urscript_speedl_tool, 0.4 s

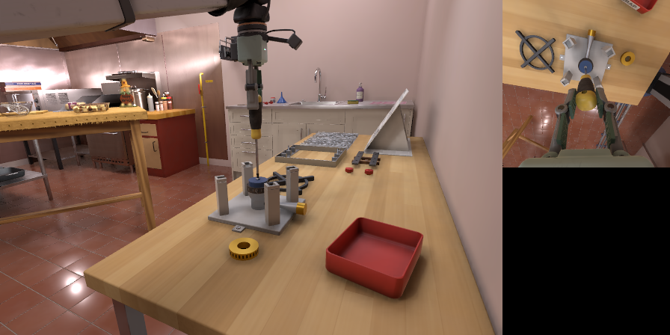R 7 35 648, 0 100 0, -24 0 -97, 32. Base. Camera 311, -1 28 96, 100 4 0

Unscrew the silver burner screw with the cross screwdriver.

speedl(in_tool([0.002, -0.002, -0.003, -0.01, 0.00, -1.36]), a=5)
rq_move(254)
set_base([0.000, 0.000, 0.000])
